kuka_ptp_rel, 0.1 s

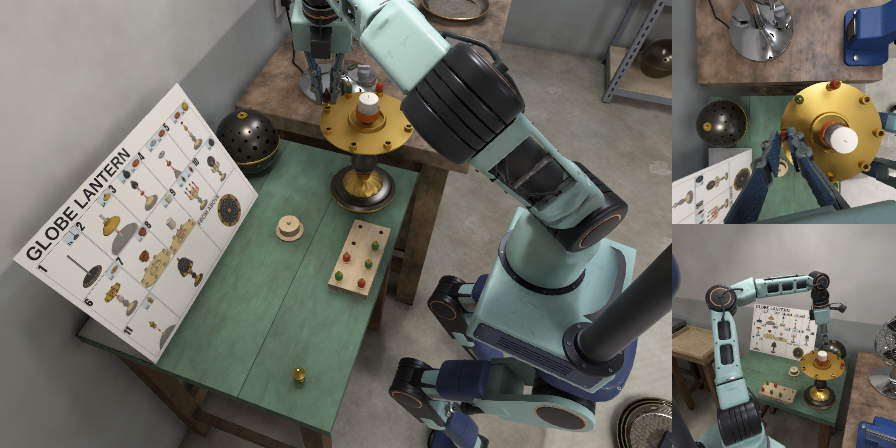R joints -54 45 -93 94 41 80 26, 508 -69 252, 7 -16 -98, -92 -40 -1, 15. Torso joints 255. Camera 136 575 799, 29 -54 -79, -88 -48 0

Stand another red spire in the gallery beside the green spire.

PTP_REL {A1 -0.03, A2 0.16, A3 0.32, A4 0.51, A5 0.19, A6 -0.58, A7 -0.08}
GRIP(10.0)
